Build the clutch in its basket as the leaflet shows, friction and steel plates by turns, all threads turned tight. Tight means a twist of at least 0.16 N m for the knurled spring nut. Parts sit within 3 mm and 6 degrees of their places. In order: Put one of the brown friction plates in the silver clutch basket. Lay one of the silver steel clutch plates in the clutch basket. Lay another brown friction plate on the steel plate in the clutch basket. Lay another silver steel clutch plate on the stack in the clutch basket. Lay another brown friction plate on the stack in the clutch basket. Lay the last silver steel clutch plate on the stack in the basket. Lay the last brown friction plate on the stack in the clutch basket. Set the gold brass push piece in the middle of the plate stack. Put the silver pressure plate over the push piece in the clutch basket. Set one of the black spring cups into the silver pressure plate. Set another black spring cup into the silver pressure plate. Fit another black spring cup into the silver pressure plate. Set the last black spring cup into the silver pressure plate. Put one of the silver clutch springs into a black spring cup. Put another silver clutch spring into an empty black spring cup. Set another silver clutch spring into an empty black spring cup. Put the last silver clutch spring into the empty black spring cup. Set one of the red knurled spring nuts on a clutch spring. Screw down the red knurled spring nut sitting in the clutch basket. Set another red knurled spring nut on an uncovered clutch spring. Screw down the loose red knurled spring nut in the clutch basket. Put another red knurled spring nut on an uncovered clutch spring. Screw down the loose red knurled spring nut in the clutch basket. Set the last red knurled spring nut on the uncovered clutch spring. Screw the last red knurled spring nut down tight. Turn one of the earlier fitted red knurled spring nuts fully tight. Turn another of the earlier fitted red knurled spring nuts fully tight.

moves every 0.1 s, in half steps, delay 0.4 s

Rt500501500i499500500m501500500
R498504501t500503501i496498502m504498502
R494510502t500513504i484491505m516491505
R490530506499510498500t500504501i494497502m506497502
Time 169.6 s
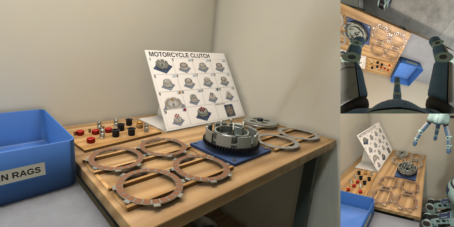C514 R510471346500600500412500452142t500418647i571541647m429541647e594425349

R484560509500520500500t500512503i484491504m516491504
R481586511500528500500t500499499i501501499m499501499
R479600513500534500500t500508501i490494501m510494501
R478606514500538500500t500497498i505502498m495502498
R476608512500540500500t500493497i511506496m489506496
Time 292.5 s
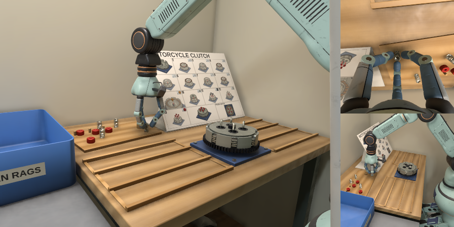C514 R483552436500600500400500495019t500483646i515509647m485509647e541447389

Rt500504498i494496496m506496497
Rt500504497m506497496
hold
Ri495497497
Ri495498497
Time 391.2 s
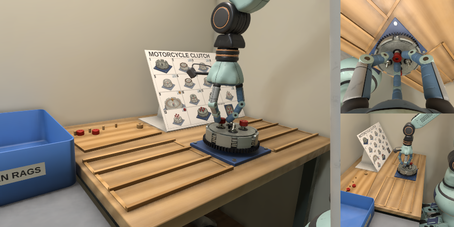C514 R537539411500600501548499588024t500480646i518510646m482510646e579422358

R500500500500380500500t500499501i501500500
R500500500500382500500
R500500500500382500500
R500500500502378499500
R500500500502378499500
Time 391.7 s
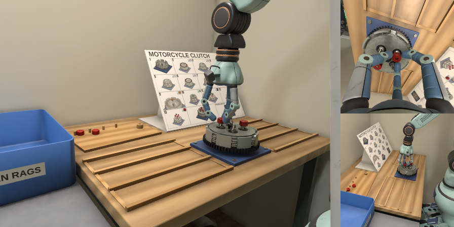C514 R537539411499600501442499581026t500479647i518510646m481511647e579422358

R500500500500382500500
R500500500500382500500
R500500500500382500500
R500500500502380499500
R500500500502380499500
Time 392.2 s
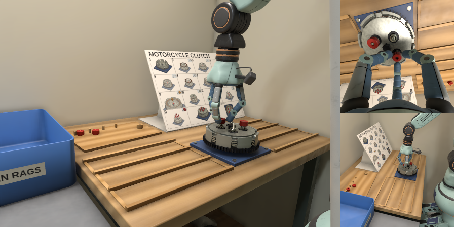C514 R537539411499600500401499483027t500479647i519510646m481511647e579422358

R500500500500380500500
R500502500500380500500
R500504500500382500500
R502504499500388500500
R500504500500430500500
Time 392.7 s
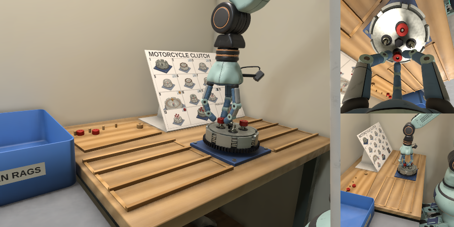C514 R537539411500600500472500404027t500479647i519510646m481511647e579422358

R500502500
hold
hold
R500500500500506500500t500505500i496498500m505497500
R500500500500518500500
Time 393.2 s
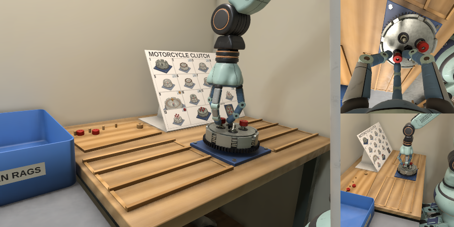C514 R537540411500600500545500411027t500479647i519510646m481511647e579423358

R500500500500554500500t500506500i496498500m505497500
R500500500500590500500t500506500i496498500m505497500
R500500500500608500500t500504498i495498498m505497497
R500500500500610500500t500510494i485493492m514491491
R500500500500612500500t500517490i477488485m521486485
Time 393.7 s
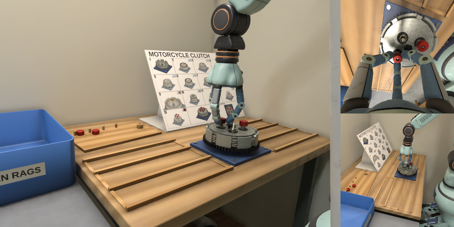C514 R537540411500600500527500404019t500483647i516509647m485509647e579422358

R500500500500612500500t500519489i475487483m523485483
R500498500500612500500t500518490i476488485m522485484
R500498500500610500500
R500498500500610500500
R500498500500612500500
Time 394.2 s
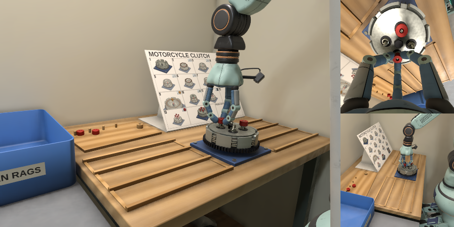C514 R537540411500600500432500427015t500485646i515507646m488509646e579422358

R498498501500612500500
R498498501498614501500
R499498498498614501500
R499498498500612500500
R498498501500610500500
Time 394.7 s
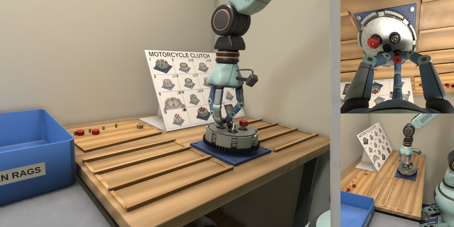C514 R537540411500600501402500520015t500485646i514508646m488508646e579423358

R498498501500610500500
R498498501500612500500
R498498501500612500500
R498498501501610502500
R498498501501612502500
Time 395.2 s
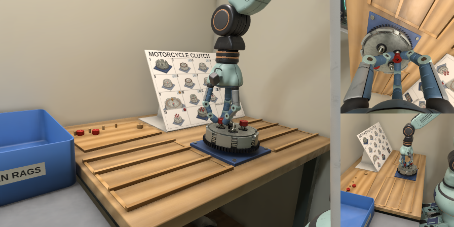C514 R537540411500600500468500595015t500485646i514507646m487508646e579423358

R498498501500612500500
R498498501500612500500
R498498501500610500500
R498498501500612500500i478489486m522485485
R498498501500612500500
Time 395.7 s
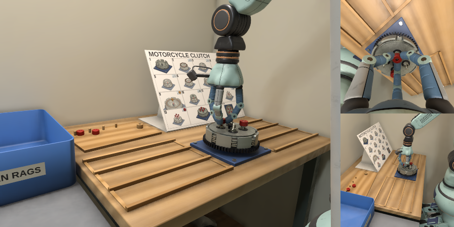C514 R537540411500600500566500576015t500485646i514508646m487508646e579423358

R498498501500612500500
R498498501500610500500
R498498501500604500500
R498498501500566500500
R498498501502524499500
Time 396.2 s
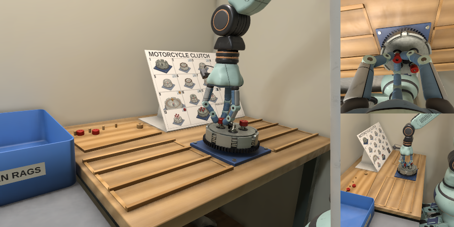C514 R537540411500600500598500482015t500485646i514508646m487508646e578423359

hold
R500498500501500502500
hold
hold
R498498501t500513494i484491491m515487490
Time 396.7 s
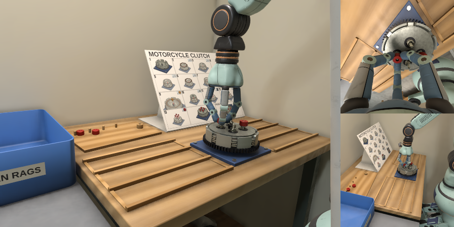C514 R537540411500600500578500437015t500485646i514508646m487508646e578423359

Ri485491491
R498496501t500513493i484490490m516487489
R497496503t500516492i481489488m519486487
Rt500518490i479488486m521485485
R497496503500500500500i478488485m522484484
hold
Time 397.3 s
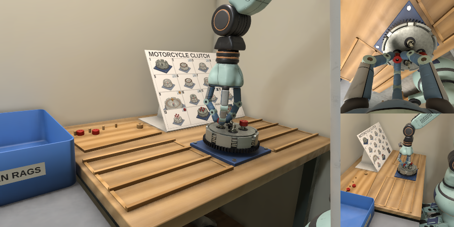C514 R537540411500600500578501437015t500485646i514508646m487508646e579422358

Ri478487485
R500500500
hold
hold
hold
R500500500
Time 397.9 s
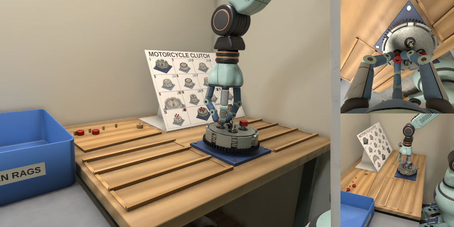C514 R537540411500600500578500437015t500485646i514508646m487508646e579423358

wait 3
R498498501500494500500t500513494i484491491m516489490
R496496501500482500500t500504499i495497498m505496498
R496494501500442500500t500499500i501500500m499501500
R498492501500402500500t500496500i503501500m497501500
R500494500500384500500t500496499i503501499m497502499
R500498500500380500500m499501499
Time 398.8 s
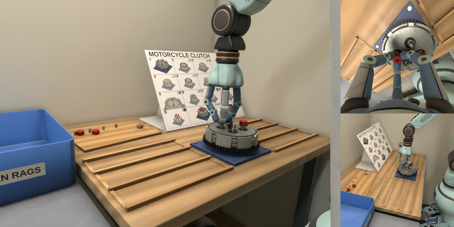C514 R537540411500600500581500442016t500485646i514509646m486508647e579423358

R500500500500380500500t500498500i501500500
R500500500500380500500
R500500500500380500500
R500500500500380500500
R500500500500380500500
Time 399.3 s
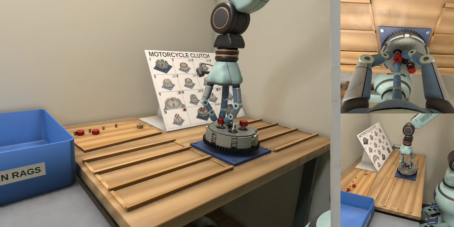C514 R537539411500600500592500539024t500481646i518510646m482510646e579422358

R500500500500380500500i500501500m499501500
R500500500500380500500t500499500
R500500500500380500500i501501500
R500500500500380500500
R500500500500380500500
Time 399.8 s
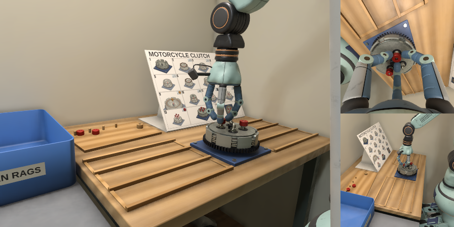C514 R537539411500600500506500600024t500480646i518510646m482510646e579422358

R500500500500380500500
R500500500500380500500
R500500500500382500500
R500500500500382500500
R500500500500382500500
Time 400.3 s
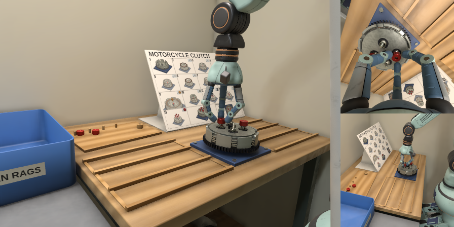C514 R537539411500600500413499549026t500479646i518510646m481511647e579422358

R500500500500380500500
R500500500502378499500
R500500500502380499500
R500500500500380500500
R500500500500380500500
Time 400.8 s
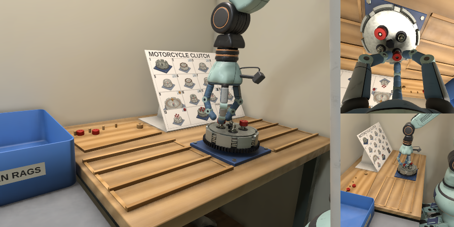C514 R537539411500600500418500443026t500479646i518511646m481511647e579422358

R500504500500382500500
R500506500500390500500
R500504500500430500500
hold
hold
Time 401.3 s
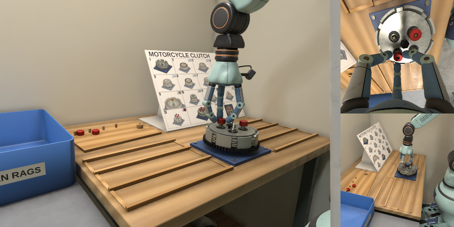C514 R537539411500600500504500400026t500479646i518511646m481511647e579422358

hold
R500500500500500500500
Rt500504500i496498500m504497500
R500500500500506500500
R500500500500518500500m504497500
R500500500500554500500t500504500i501500500m505498500
R500500500500590500500t500504501i501501500m505498500
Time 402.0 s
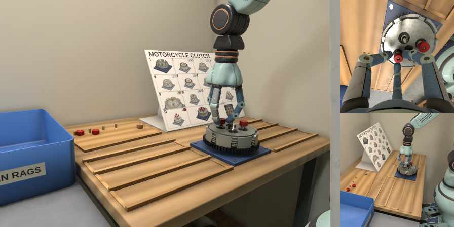C514 R537540411500600500544500410026t500479646i518510646m481511647e579423358

R500500500500606500500m500500499
R500500500500610500500t500503498i492496497m505495497
R502500499500612500500t500510494i484491492m514490491
R502500499500612500500t500517489i476487486m522487486
R500500500500612500500t500519489i477487485m522488485
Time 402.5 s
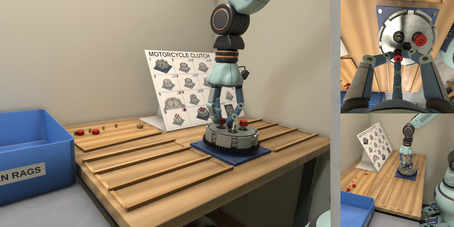C514 R537540411500600500497500400019t500484647i518510647m487509648e579423358

R500500500500612500500i478487486m522490486
R500498497500612500500
R499498498500612500500
R497500497498610501500
R497498497498610501500
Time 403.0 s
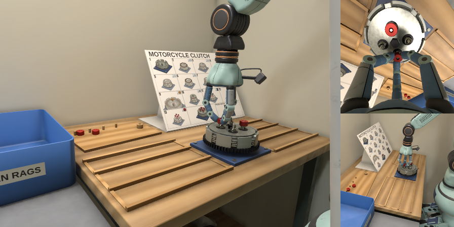C514 R537540411500600501413500451014t500485646i515508646m488505645e579423358

R497498497500612500500
R496500498500612500500
R496498498500612500500
R494498500500612500500
R494500500501612502500i480486486m523492486
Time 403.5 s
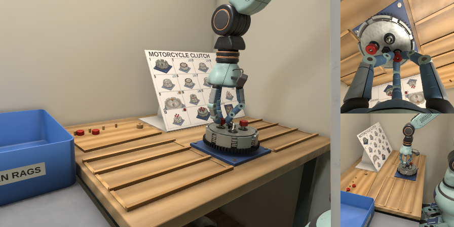C514 R538540411500600500413500550014t500485646i515508646m488505645e579423358

R493498501501610502500
R493498501501610502500
R494500502500612500500
R493498504500612500500
R493498504501610502500
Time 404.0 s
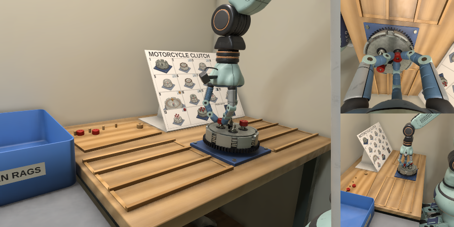C514 R538540411500600500489500599014t500485646i514508646m488505646e579423358

R494498505501610502500
R495498504501612502500
R497500505501612502500i480485487
R497498505501610502500
R497498505500612500500
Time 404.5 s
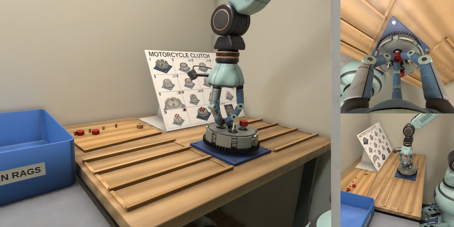C514 R537540410500600500585500553014t500485646i515508646m488506646e579423358

R498500507500604500500
R500498506500564500500
R500498506501524502500
hold
hold
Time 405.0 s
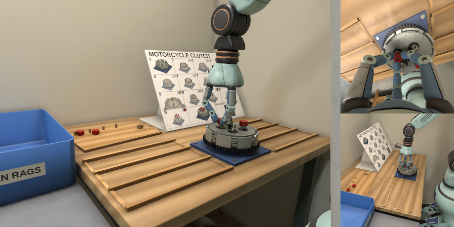C514 R537540410500600500589500454014t500486646i515508646m488506646e578423359

R501500502500500500500
Ri480484486
hold
hold
R500500500500500500500
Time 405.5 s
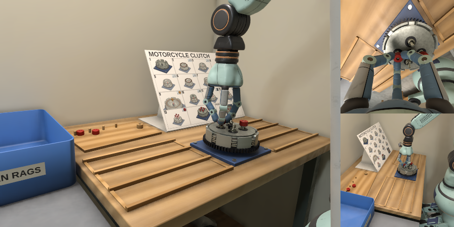C514 R537540410500600500578500437014t500486646i515508646m488506646e579423358

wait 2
R501500502
Ri479486487m520491488
R500500503500494500500t500509496i490493495m510496495
R501498504500488500500t500499500i500500501m500500501
R501496504501458502500t500497500i502501500m498501500
R501496504501414502500t500496500i504501500m498502500
R500496503502388499500m499502499
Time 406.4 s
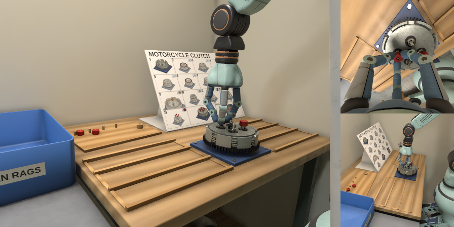C514 R537540410500600500578500438014t500485646i516508646m489506646e578423358

R498498501502380499500
R500498500500380500500i500499500m502501499
R501500502500382500500m503500499
R501500502500380500500m503500498
R500500500500380500500m504500498
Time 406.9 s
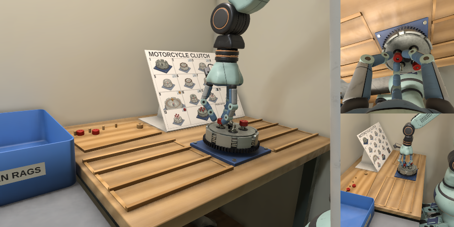C514 R537539411500600501600500510024t500481646i520510647m483508647e579422358

R500500500500380500500
R498500501500380500500
R498500501500382500500
R500500500500382500500m503499499
R500500500500380500500
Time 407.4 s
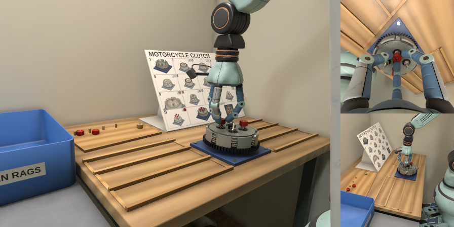C514 R537539411500600501535499594023t500481646i519509647m484509646e579422358

R499502498500378500500
R499502498500382500500
R500500500500382500500
R500500500500380500500m501499500
R500500500502382499500
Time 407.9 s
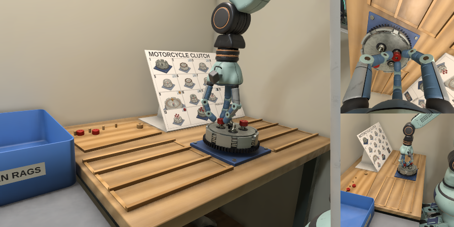C514 R537539411499600501440499580022t500480646i519509647m486509645e579422358

R500500500502382499500
R500500500500380500500
R500500500500380500500m500501500
R500500500500380500500m500501500
R499500498502382499500m499501500
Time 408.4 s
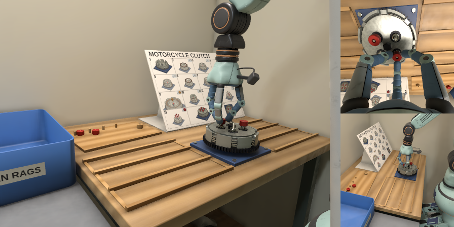C514 R537539411500600501404500471022t500480646i519509647m486507645e579422358

R500500500502380499500
R500502500500380500500
R500506500500382500500
R500506500500410500500i499501500m498501501
R500502500500460500500t500499500
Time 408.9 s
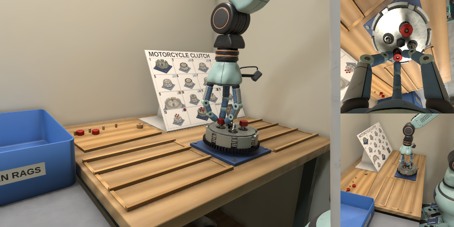C514 R537539411500600501484501401022t500480646i519509647m485508645e579422358

hold
Rm498501500
R500500500500500500500i500501500
hold
R500500500500502500500t500504500i495498500m503498500
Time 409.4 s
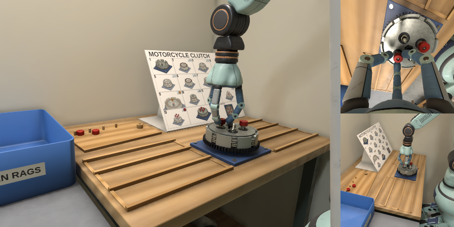C514 R537540411500600500544500410024t500480646i518510647m483509646e578423359

R500500500500506500500
R500500500500518500500t500504501
R500500500500544500500t500504500i500500499m504498500
R500500500500566500500t500505500m500501500
R500500500500574500500t500504498i493497497m504498498
R500500500500576500500t500509495i484492493m510494494
R502500499500578500500t500514492i478489489m517490490
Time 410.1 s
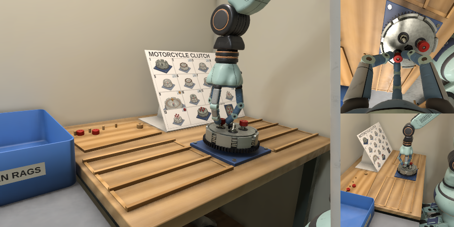C514 R537540411500600500534500406019t500483647i516509647m485508646e579423358

R499500498500578500500i480490489m515492491
R499500498500578500500
R499498498500578500500t500514493i481489489m516494491
R499498498500578500500t500516492i478488487m518493490
R499500498500576500500t500518490i476487485m521492488
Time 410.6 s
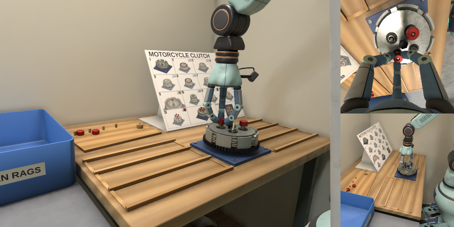C514 R537540411500600501466500406015t500485646i515508647m487506645e579423358

R499500498500578500500t500519489i475486484m521491487
R497498500498578501500
R497498500498578501500
R496498498500576500500
R496498498500578500500
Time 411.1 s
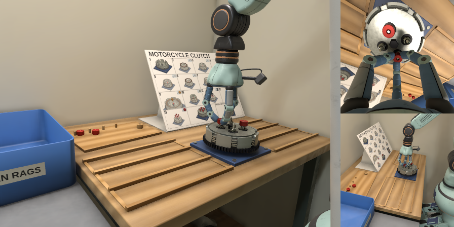C514 R537540411500600501416500446014t500485646i515508646m487506645e578423359

R496498498501578502500i476487484m522493487
R496498498501578502500
R494498500500578500500
R496498501500578500500
R496498501500578500500
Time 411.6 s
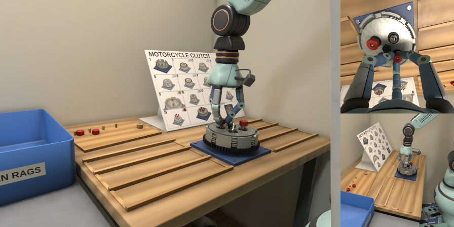C514 R537540411500600500402500522014t500485646i514507646m487505645e579423358

R494498500501576502500
R496498501501576502500i477486485m523494487
R494498502500578500500
R494498502500578500500
R494498502501576502500
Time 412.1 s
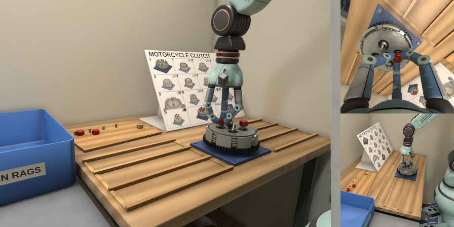C514 R538540411500600500442500581014t500485646i514508646m487506645e579423358

R494498502501576502500
R495498504500578500500
R495498504500578500500i477485484
R495498504501576502500
R495498504501578502500
